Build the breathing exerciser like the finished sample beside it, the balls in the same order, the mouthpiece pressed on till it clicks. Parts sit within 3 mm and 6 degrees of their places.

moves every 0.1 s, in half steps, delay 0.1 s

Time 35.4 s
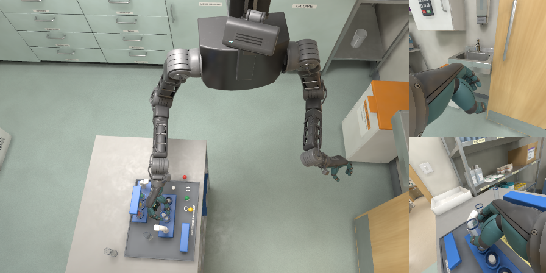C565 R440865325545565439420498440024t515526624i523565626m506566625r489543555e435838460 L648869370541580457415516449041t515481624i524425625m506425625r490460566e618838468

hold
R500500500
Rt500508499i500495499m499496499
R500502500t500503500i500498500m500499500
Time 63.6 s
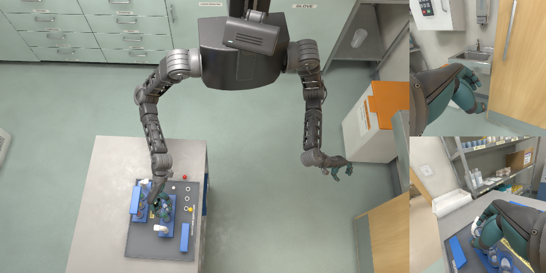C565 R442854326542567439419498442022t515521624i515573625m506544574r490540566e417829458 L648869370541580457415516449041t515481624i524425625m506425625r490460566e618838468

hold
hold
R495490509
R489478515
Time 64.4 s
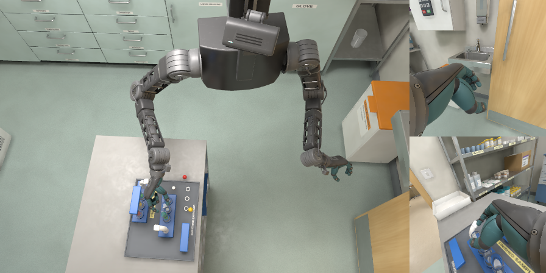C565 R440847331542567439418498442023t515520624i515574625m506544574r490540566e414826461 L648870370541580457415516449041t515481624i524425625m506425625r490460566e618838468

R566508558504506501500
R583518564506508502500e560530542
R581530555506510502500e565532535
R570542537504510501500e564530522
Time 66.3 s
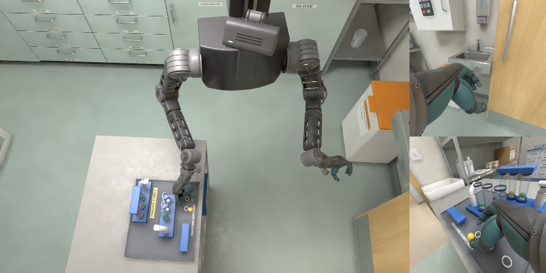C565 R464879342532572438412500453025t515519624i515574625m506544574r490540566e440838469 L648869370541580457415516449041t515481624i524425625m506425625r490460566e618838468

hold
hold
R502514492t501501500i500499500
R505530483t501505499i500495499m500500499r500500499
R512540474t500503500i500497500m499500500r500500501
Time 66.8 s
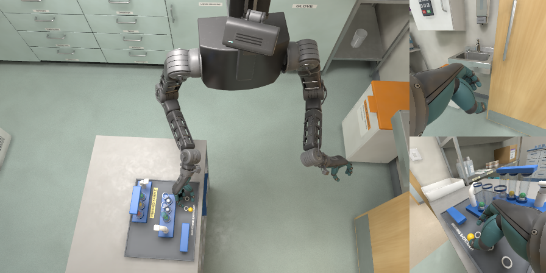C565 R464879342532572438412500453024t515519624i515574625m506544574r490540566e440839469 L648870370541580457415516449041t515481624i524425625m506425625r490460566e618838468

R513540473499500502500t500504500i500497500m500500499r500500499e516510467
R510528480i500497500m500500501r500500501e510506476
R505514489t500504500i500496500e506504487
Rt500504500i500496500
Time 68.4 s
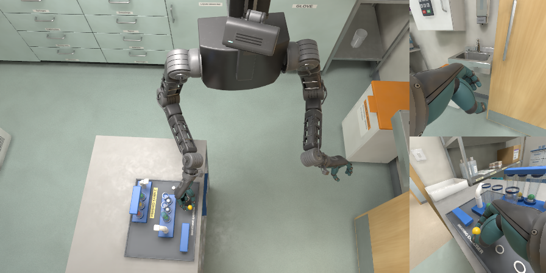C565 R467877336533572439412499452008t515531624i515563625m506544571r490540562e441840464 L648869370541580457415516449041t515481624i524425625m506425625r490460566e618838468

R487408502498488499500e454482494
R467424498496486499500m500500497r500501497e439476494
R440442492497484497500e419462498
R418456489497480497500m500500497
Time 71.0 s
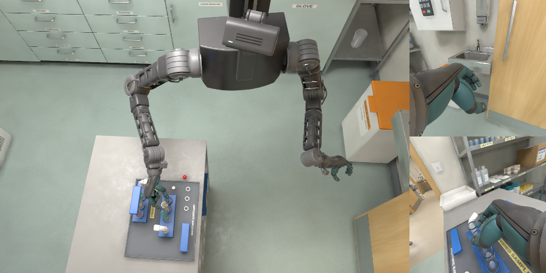C565 R440854335551567446428499431017t515525624i515569625m507544564r490542557e408820466 L648869370541580457415516449041t515481624i524425625m506425625r490460566e618838468

Rm500500506r500499506
R500498500m500501504
R494488506
R487478515
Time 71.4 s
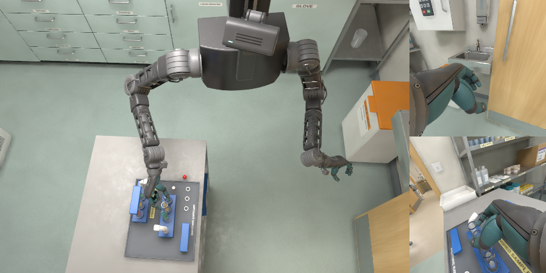C565 R440854335551567446428499431020t515522624i515572625m507544573r490540565e408820466 L648869370541580457415516449041t515481624i524425625m506425625r490460566e618838468

R483472520500502500500
R484474524t500497500i500502500
R493480542502506501500
R503492564501510503500
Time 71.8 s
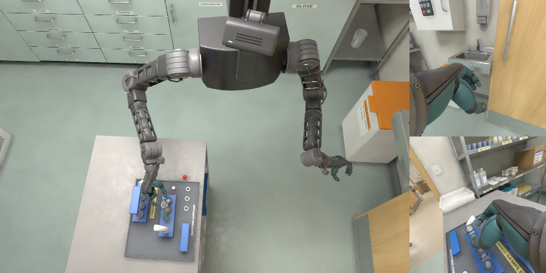C565 R438850338550567446427499431021t515522624i515572625m507544574r490540565e406816470 L648870370541580457415516449041t515481624i524425625m506425625r490460566e618838468

R517512587503514503500e552510588
R526532596504516501500e572512598
R536550593504516501500e590516595
R541566584502514501500e603518587
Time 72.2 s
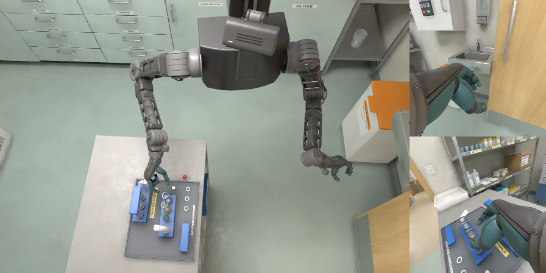C565 R439851355544569443421499438024t514520624i515574625m507544574r490540565e415817486 L648869370541580457415516449041t515481624i524425625m506425625r490460566e618838468

R543576576502514501500e612516577
R545580571502514501500e618508566
R546582567503512503500e605498554
R543578564503510503500e575490540
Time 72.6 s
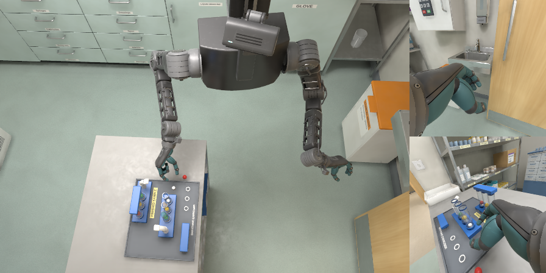C565 R447866372537571440415500447024t514520624i515574625m507544574r490540565e438820503 L648869370541580457415516449041t515481624i524425625m506425625r490460566e618838468

R534564551502508501500e544490526
R524544537502506501500e524492516
R512522516e510496507
R503508505e499498502
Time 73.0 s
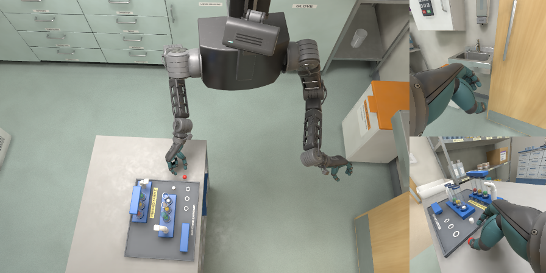C565 R455879382533572439412499452024t514519624i515574625m507544574r490540565e449818510 L648870370541580457415516449041t515481624i524425625m506425625r490460566e618838468

R500502500500500500500e496500499
R500500500
hold
hold
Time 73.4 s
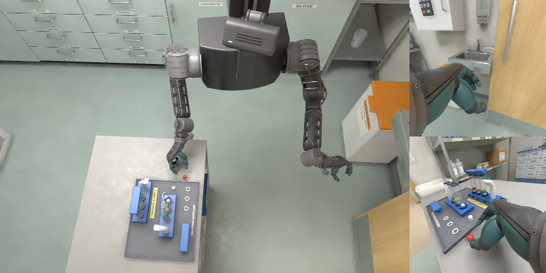C565 R455880383532572439412499453024t514519624i515574625m507544574r490540565e450818510 L648869370541580457415516449041t515481624i524425625m506425625r490460566e618838468

hold
R503514490t501502500i500498500e492510487
R510530482t501507500i501493499m500500499r500500499e481520473
R515540473t500502500i500498500m499500500r500500501e478528464
R515540473t500505499i500495499m500500499r500500499e480528462
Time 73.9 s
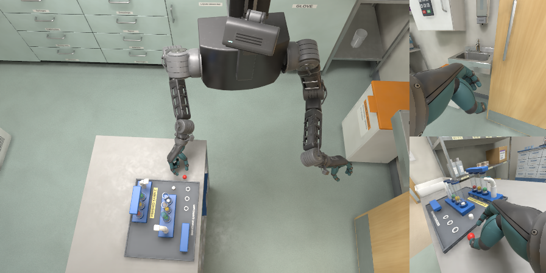C565 R456882382532572439412499453023t515521624i515573625m507544574r490540565e448820507 L648869371541580457415516449041t515481624i524425625m506425625r490460566e618838468

R510530482t500502501i500497501m500500501r500500501e488520471
R505516491e496510486
Rt500502501i500497501e499504496
Rt500505500i500494500
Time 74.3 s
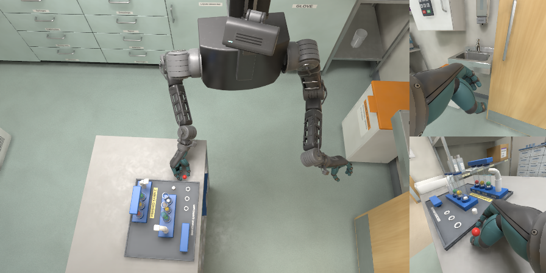C565 R458889377532572438412499453015t515525624i516567626m506544574r490540566e445824502 L648869370541580457415516449041t515481624i524425625m506425625r490460566e618838468

Rt500506500i500493500
Rt500505500i500493500
Rt500503499i500496499
Rt500507498i501492497m500500498r500500498
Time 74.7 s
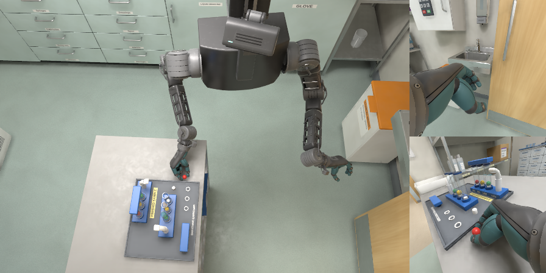C565 R458890377532572438412499453009t515529625i515563626m506544574r490540566e445824502 L648869370541580457415516449041t515481624i524425625m506425625r490460566e618838468

R500498500t501511496i502488495m500500497r500500497
R500482500t501513496m500500497r500500497
R497464497m500500497r500500497
R488444486502496501500t501512497m500500497r500500497
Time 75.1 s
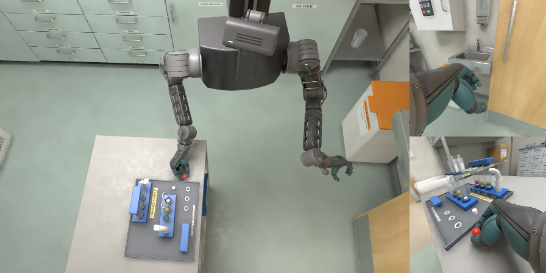C565 R458888377532572438412499453008t515529624i516561625m507544572r490540563e445824502 L648869370541580457415516449041t515481624i524425625m506425625r490460566e618838468

R478430470500490500500m500500497r500500497
R468416456500486500500e402480465
R462410448500486500500m500500497r500501497e392476451
R460406446500486500500e390468443
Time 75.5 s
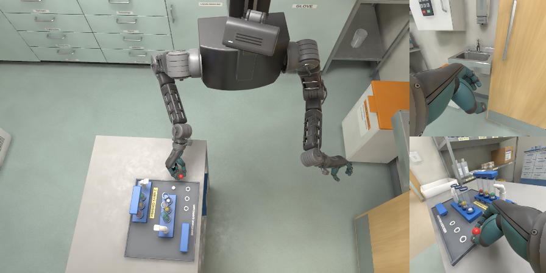C565 R455874372536572441415499448008t515529624i516561625m507544568r490540560e432821499 L648869370541580457415516449041t515481624i524425625m506425625r490460566e618838468

R462408446500484500500
R467416446500484500500m500500497r500501498
R467432444500484500500
R469458440500486500500
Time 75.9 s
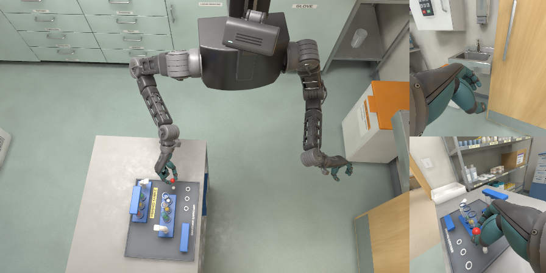C565 R447856361542572445421499439008t515529624i516561625m507544565r490541557e411814486 L648870370541580457415516449041t515481624i524425625m506425625r490460566e618838468

R469482438500488500500m500501499r499501499e449472434
R474502444500492500500e464482441
R481512454500492500500
R491514476
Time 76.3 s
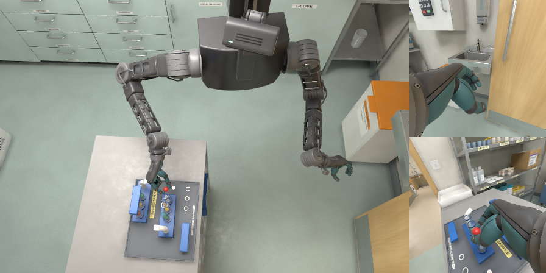C565 R442850348547572449427499432009t515529624i516561625m507545563r489543556e400808473 L648869370541580457415516449041t515481624i524425625m506425625r490460566e618838468

R496506492
hold
hold
hold
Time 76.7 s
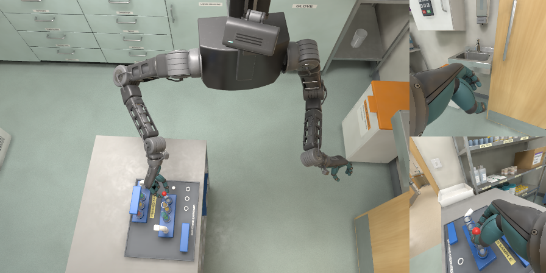C565 R440852345548572450428500430009t515529624i516561625m507545563r489543555e399807470 L648869370541580457415516449041t515481624i524425625m506425625r490460566e618838468

R503504499
R503510499
R503512499
R501510498t500509498i501492498
R500508500t500503499i500497499
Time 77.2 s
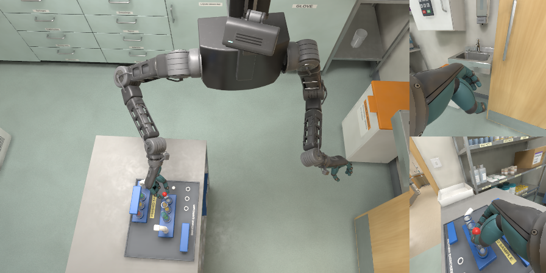C565 R441853345548572450428500431009t515529624i516561625m507545563r489543555e400808470 L648869370541580457415516449041t515481624i524425625m506425625r490460566e618838468

Rt500499500i500501500
Rt500497500i500503500
Rt500495500i500505500
Rt500492500i500509500m500498503r500498505
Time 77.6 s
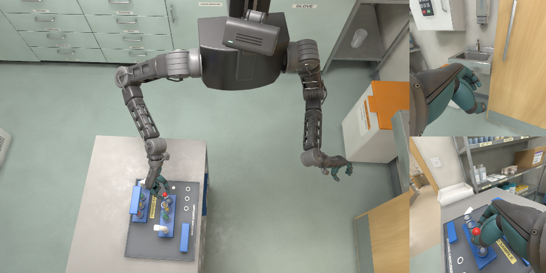C565 R441854345548572450428500430012t515527624i515563625m507545563r489543555e400809470 L648869370541580457415516449041t515481624i524425625m506425625r490460566e618838468

Rt500495500m500499503r501499505
Rt500498500i500504500m500498508r501499505
Rm499499507r500499506
Rm499500506r500499505
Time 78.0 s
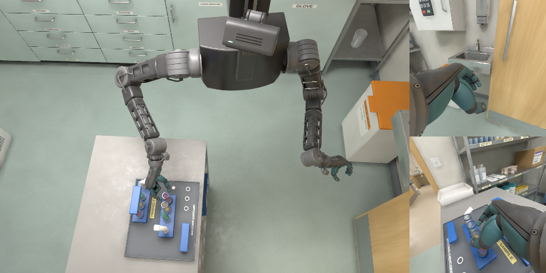C565 R441854345548572450428500431021t515521624i515572625m507544566r490541560e400809470 L648869370541580457415516449041t515481624i524425625m506425625r490460566e618838468

R494490505m500501503
R488480511
R484470516500504500500m500500501r500500501
R486468517497512501500m500500501
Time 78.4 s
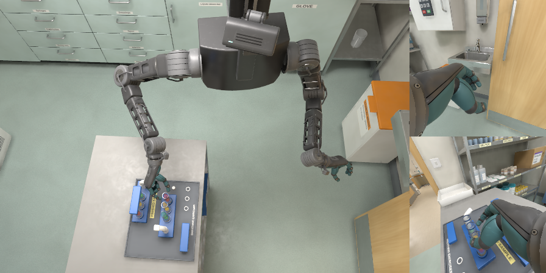C565 R440853346548572450428500431021t515521624i515572625m506543573r490540565e399807471 L648869370541580457415516449041t515481624i524425625m506425625r490460566e618838468

R495476511497522501500e528528519
R506488502495530503500e544554507
R513494493495536503500e558570495
R516498490495536503500e565574487
